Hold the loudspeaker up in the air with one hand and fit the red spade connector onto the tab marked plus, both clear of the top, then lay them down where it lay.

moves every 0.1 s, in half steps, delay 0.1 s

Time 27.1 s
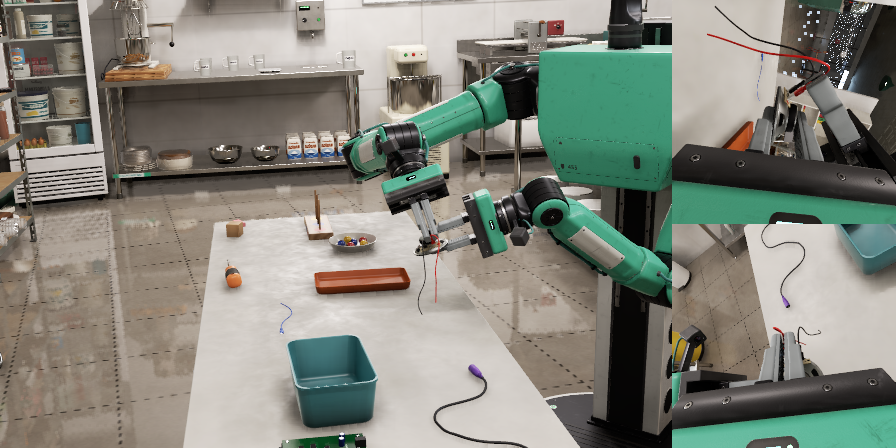C516 R537607607520566427405530502003e514594736 L538614619405531503469405500023e659647653

hold
hold
hold
hold
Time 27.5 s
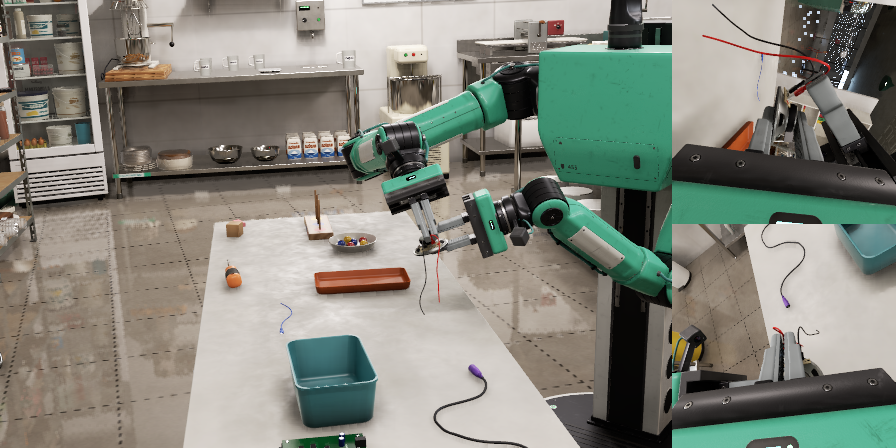C516 R537607607520566427405531502003e514594736 L538614619405531503469405500023e659647653

hold
R503500502
R503502502
R504506505
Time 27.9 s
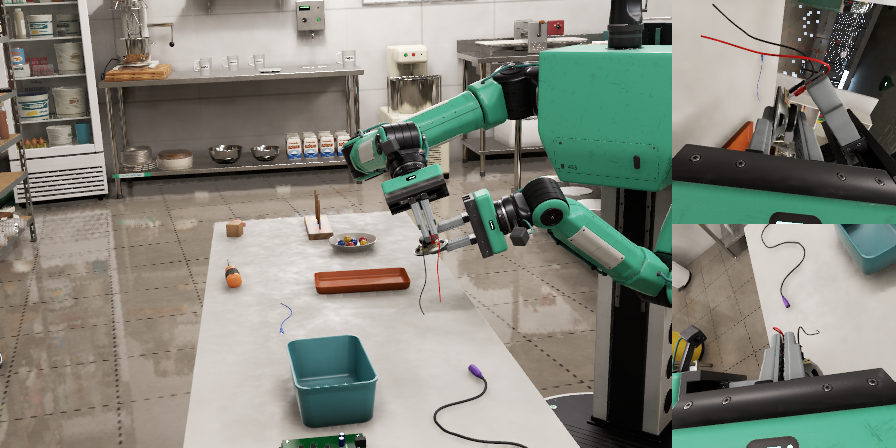C516 R537607607520566427405531502003e514594736 L538614619405531503469405500023e659647653

R506508506503500499500
R504510508
R504512508503500499500
R506514509
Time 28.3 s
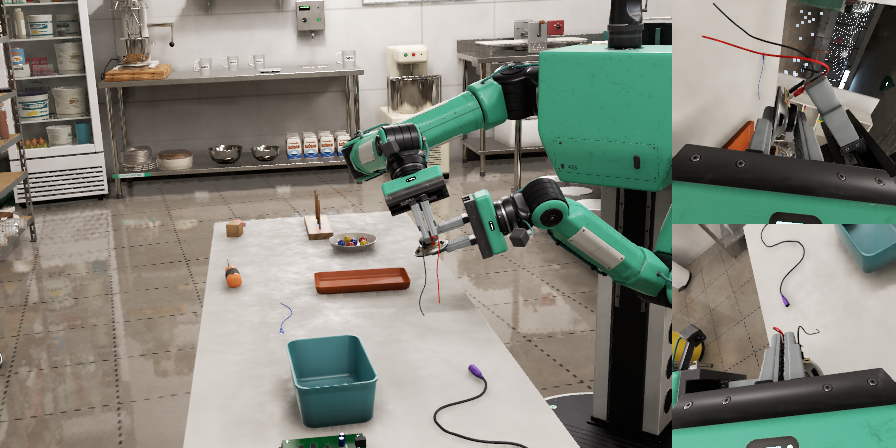C516 R537608608520566427405531502003e514595737 L538615619405532503468405499023e659647654

R506514509503500499500
R506516509504500498500
R506516509
R508518510
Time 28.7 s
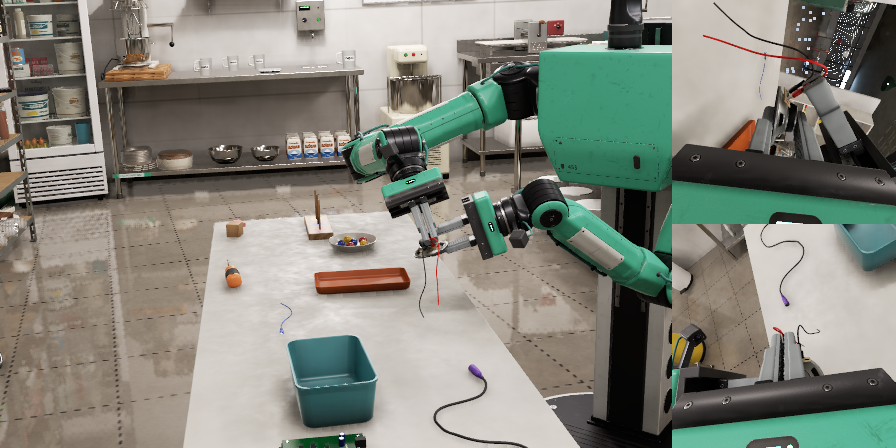C516 R537609608520565426405532503003e514596738 L538616619406533504467406499023e659648654

R508520510
R509522511
R508522513
R508524513
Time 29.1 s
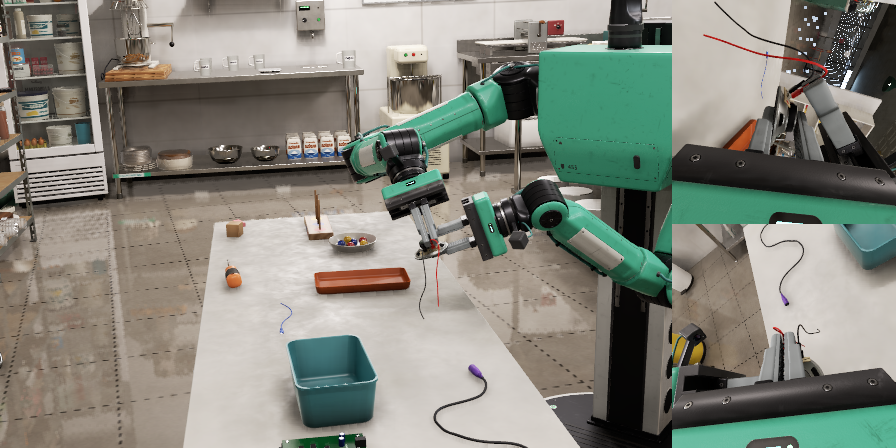C516 R537610609519564426405532503003e514596739 L538616620406533504467406498023e659648654

hold
hold
hold
R507510504
R504500501
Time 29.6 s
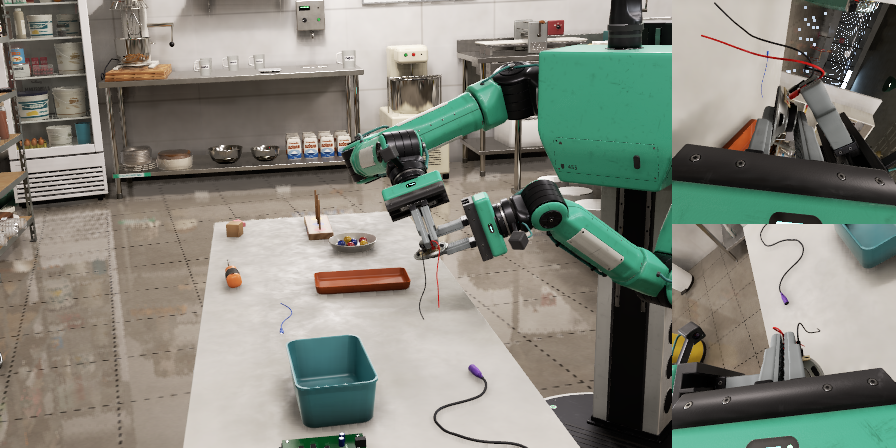C516 R538610609520564426405532503003e514597739 L538616619406533504467406498023e659648654

R503492495
R503488492
R500488493
R499488494
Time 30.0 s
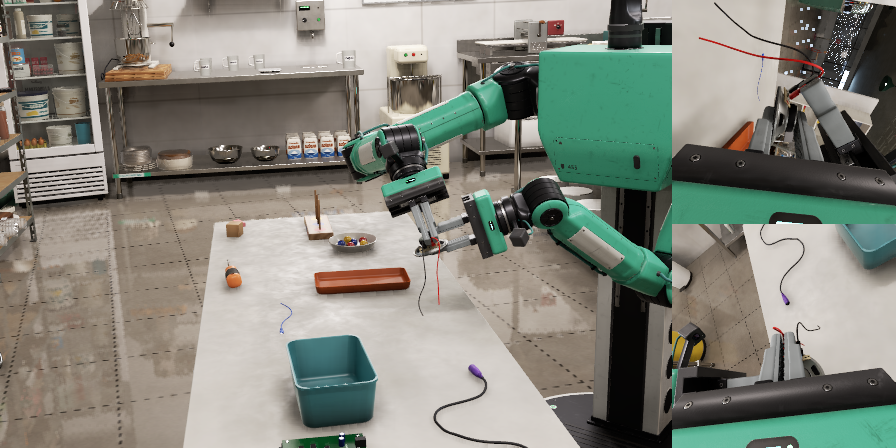C516 R538608607520566428405532503003e514595736 L538614618405531502469405500023e659647653

R501490496
hold
hold
hold
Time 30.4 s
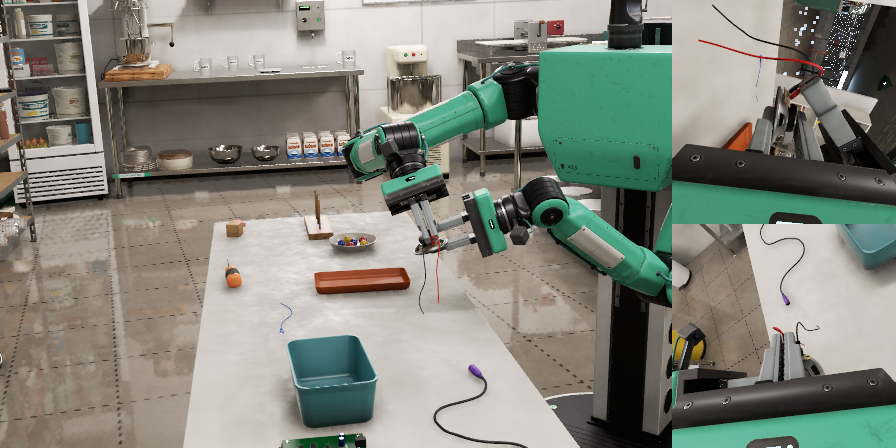C516 R537608607521567429405532503003e514594736 L537614618405531502469405500023e659647653

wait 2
R501494498
R503494499497502501510
R503496499497502501505
R502494501
R499490504
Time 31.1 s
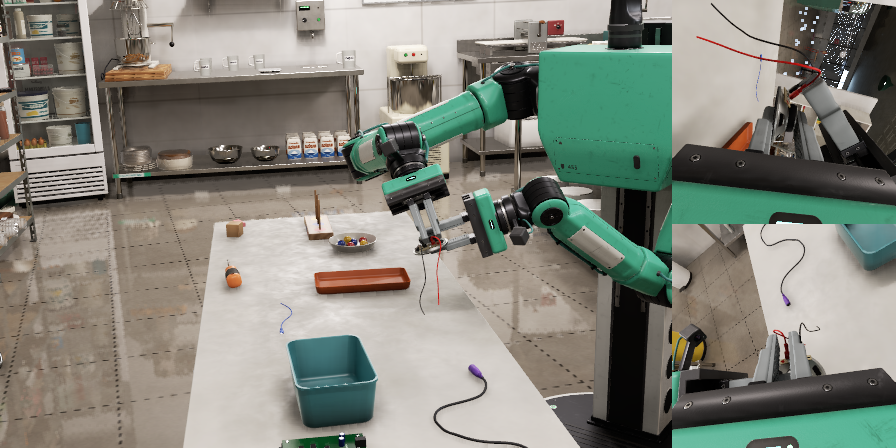C516 R538608607520566428405532503006e514594736 L538614618405531502469405500023e659647653

R498482511
R494470520503502499500
R490462525504504498500
R494470520511512495500
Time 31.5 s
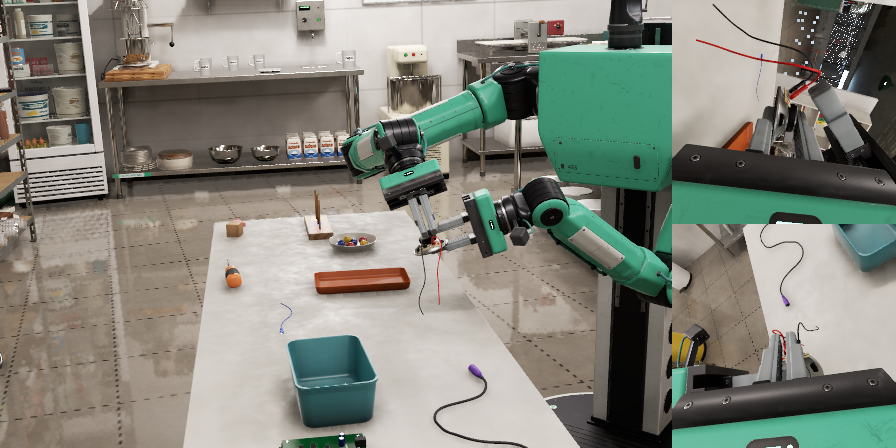C516 R536604610519567428406532505006e513592739 L538614618405531503469405500023e659647653

R497488512517522492500
R499498504521526490500
R498498503522528488500
R497498505522530488500
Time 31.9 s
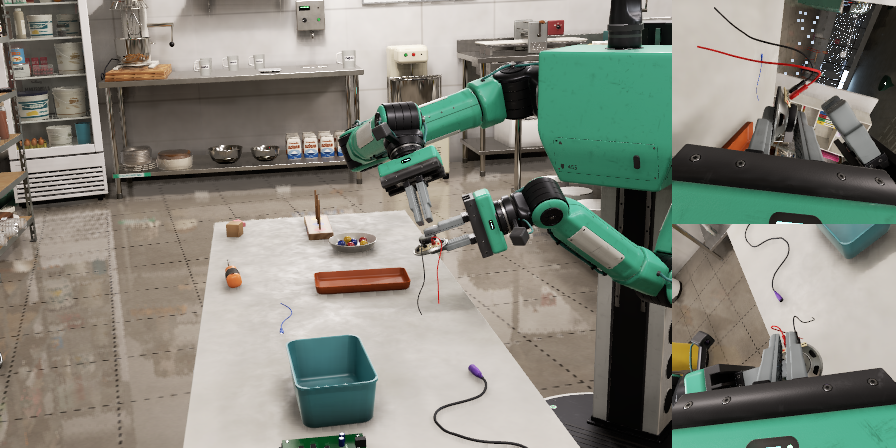C516 R535601612513574434410537523006e512588735 L538614618405531503469405500023e659647653

R498496506522530488532
R500498507522530488500
R500498507522530488500
R501498506523530487500
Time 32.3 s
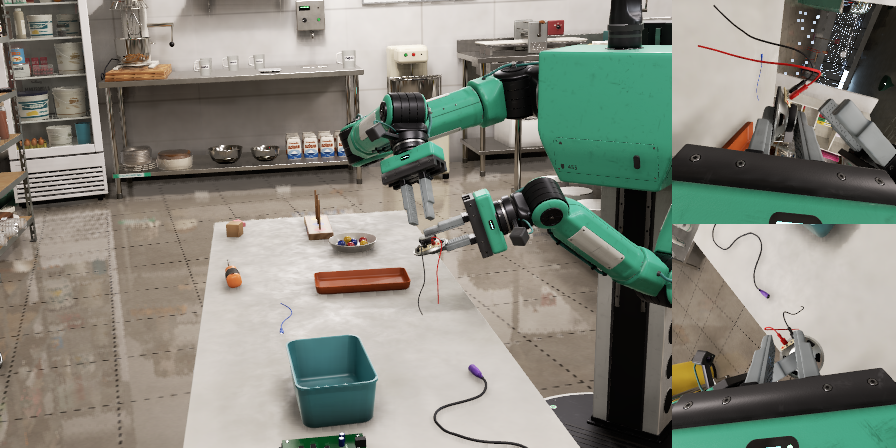C516 R534601613508582443419539544033e513585732 L538614618405531503469405500023e659647653

R498496506523530487500
R500496507522530488500
R500498507522530488500
R501498506522530488500
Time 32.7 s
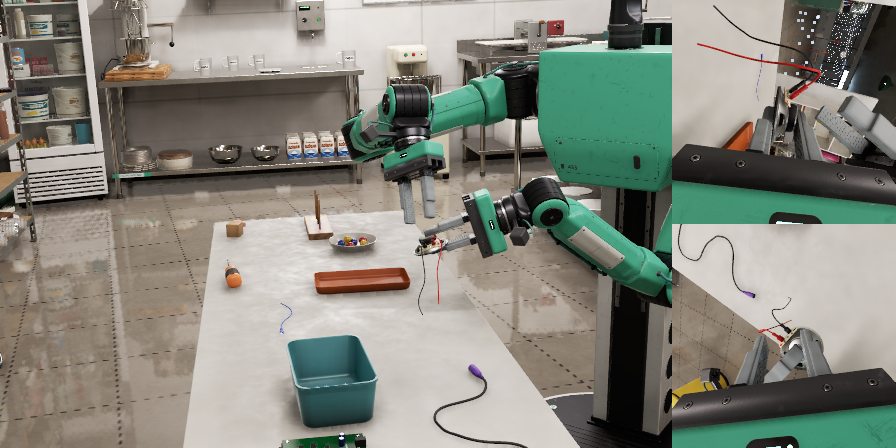C516 R533601615505589456435537567038e514581726 L538614618405531503469405500023e659647653

R501498506525530488500
R502496508523530487500
R502494508522530488500
R502496508522530488500
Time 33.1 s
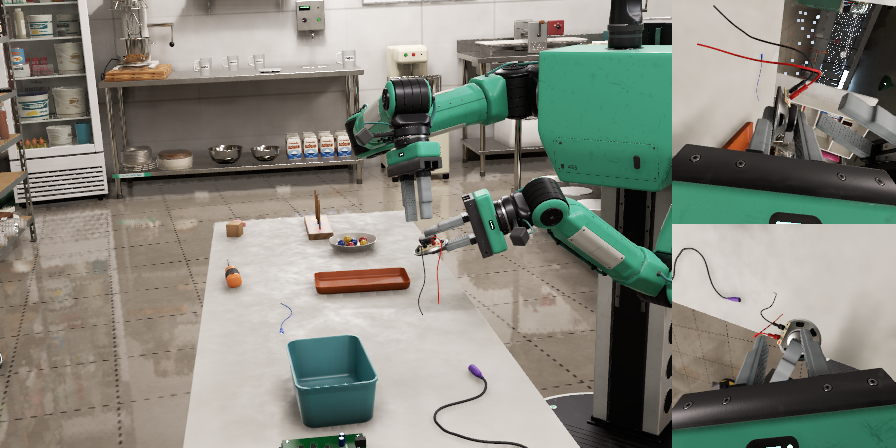C516 R533601616506596472458528586038e517577719 L538614618405531503469405500023e659647653

R503494507522530488500
R503496507522530488500
R503496507522530488500
R503496507522528488500
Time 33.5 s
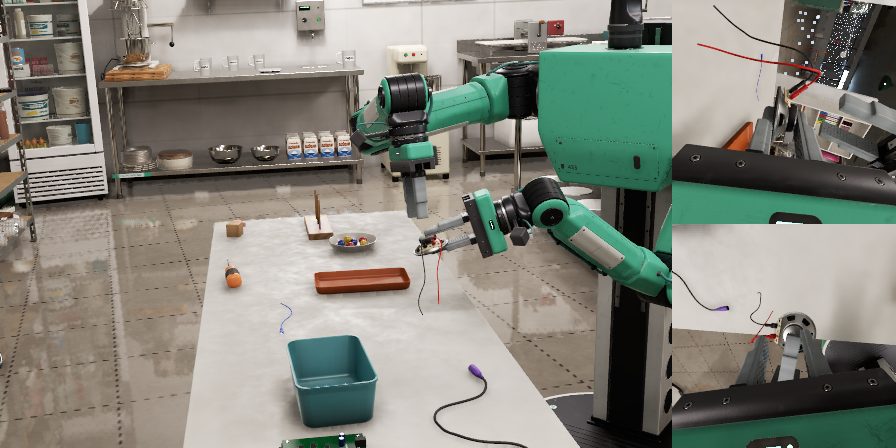C516 R533601617510598486480516597038e520575713 L538614618405531503469405500023e659647653

R504494508522526488500e513476473
R503498507518524491500e507470486
R504502505514520493500
R509512504508512496500
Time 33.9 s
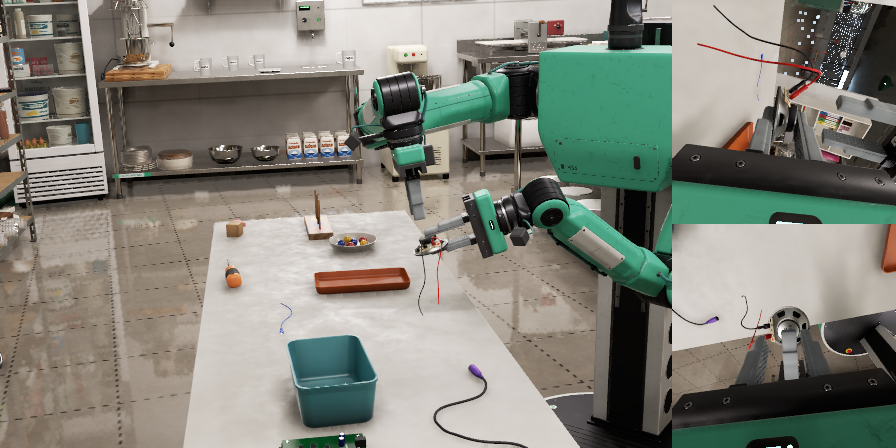C516 R533600618516599497499503600038e522570710 L538614618405531503469405500023e659647653

R512524503504506498500
R509520501
hold
hold
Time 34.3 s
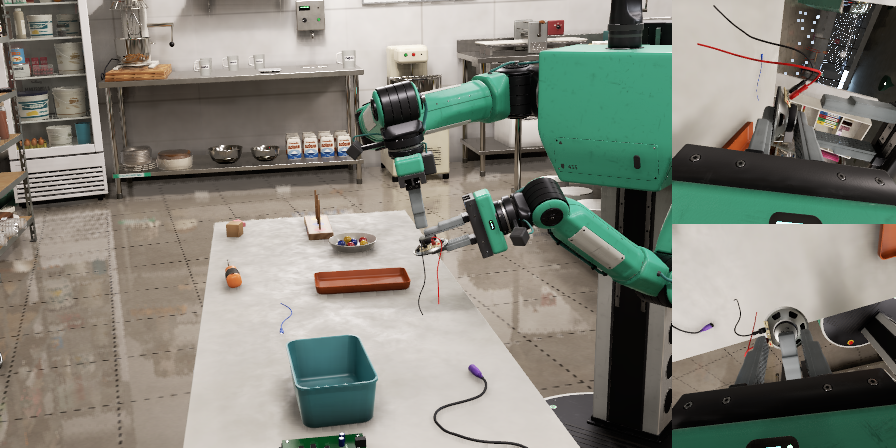C516 R534604619518598500503500600038e522572710 L538614618405531503469405500023e659647653

hold
R505508503500498500500
R508520506
R511528505
R512526503
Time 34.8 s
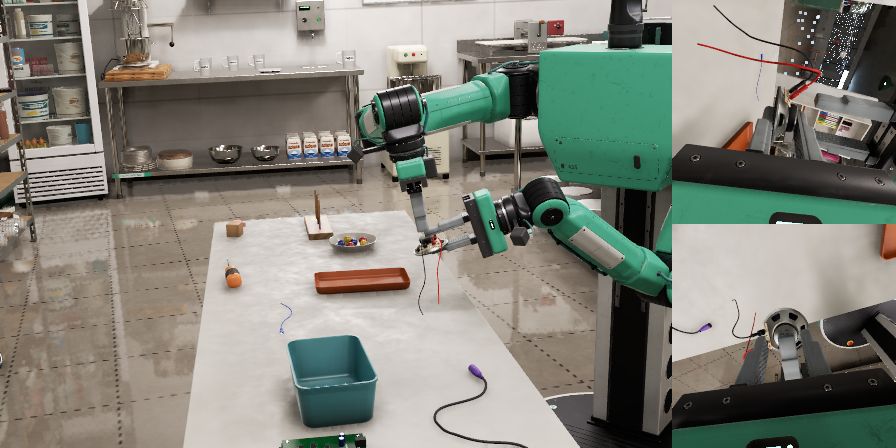C516 R535606619518598500502500600038e522574710 L538614618405531503469405500023e659647653

R511518502
R506508502
R504502501
hold
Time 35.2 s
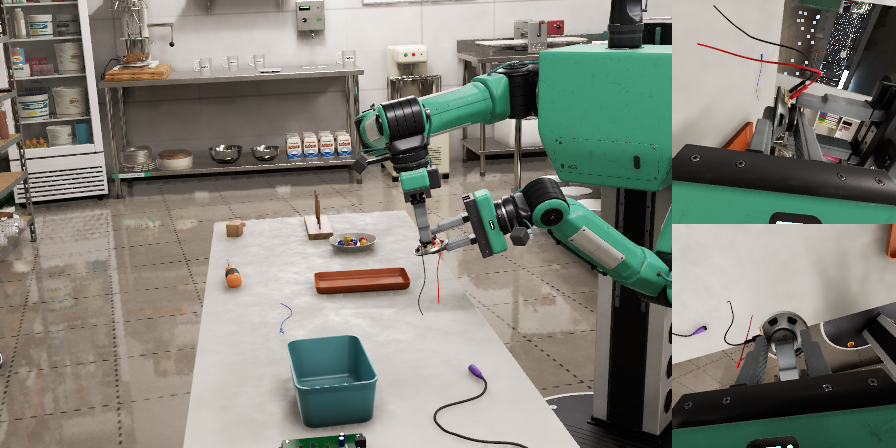C516 R536611619518598500502500600038e522576711 L538614618405531503469405500023e659647653

R503498499502500501462
R502498501
R503498502500500500500
hold
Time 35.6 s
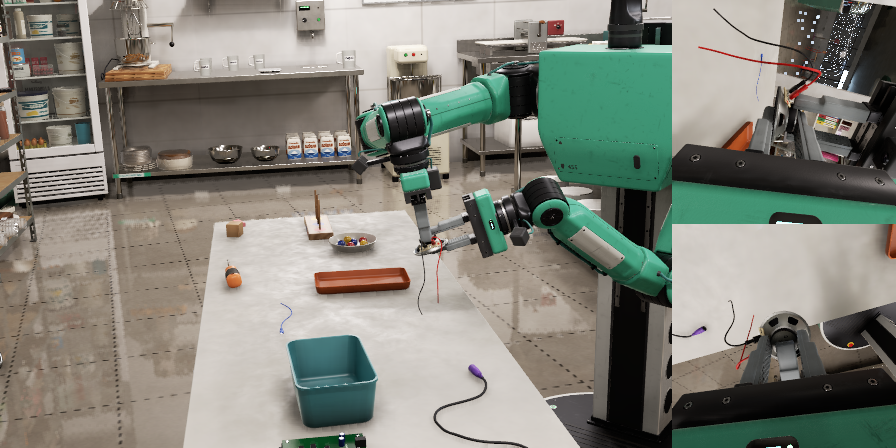C516 R536611619517598500502499600030e522576710 L538614618405531503469405500023e659647653

hold
hold
L503498499500500500519
hold
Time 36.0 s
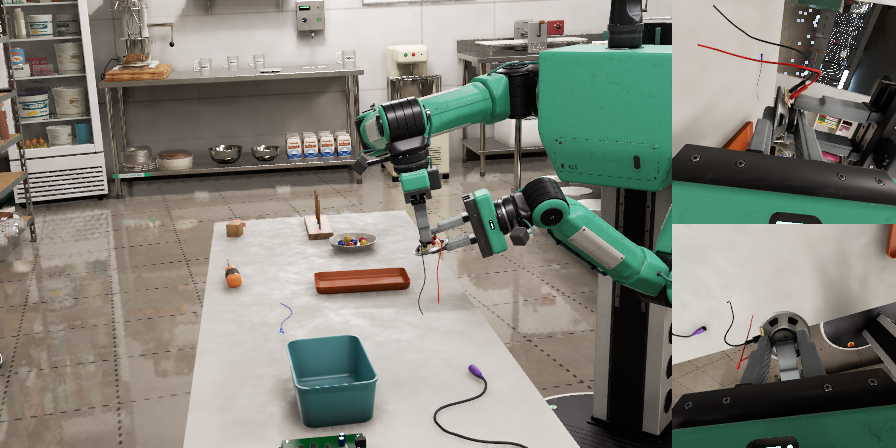C516 R536611619518598500502500600030e522576710 L538614618405531503469405500023e659647653

hold
hold
L513494502
L533488501
